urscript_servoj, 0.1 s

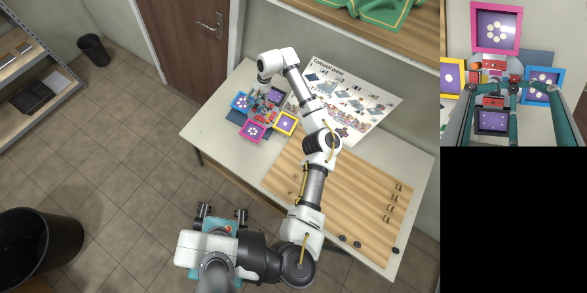R joints 94 19 -74 52 -102 100 168, 715 -90 104, 0 -1 -100, 73 69 0, 23, tips 0 -18 199, 14 9 199, -17 9 199. Torso joints 261. Base. Camera 137 3 959, 35 6 -93, 16 -99 0
servoj([1.6452, 0.3375, -1.2949, 0.9153, -1.7757, 1.7504, 2.9361])
rq_move(221)
set_thumb([0.000, -0.018, 0.199])
set_index([0.014, 0.009, 0.199])
set_middle([-0.017, 0.009, 0.199])
set_torso([0.261])
set_base([0.000, 0.000, 0.0000])

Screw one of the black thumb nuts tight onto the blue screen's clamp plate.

servoj([1.6547, 0.3356, -1.3096, 0.9060, -1.7594, 1.7480, 2.4970])
rq_move(218)
set_thumb([0.000, -0.019, 0.199])
set_index([0.015, 0.009, 0.199])
set_base([0.000, 0.000, -0.0001])
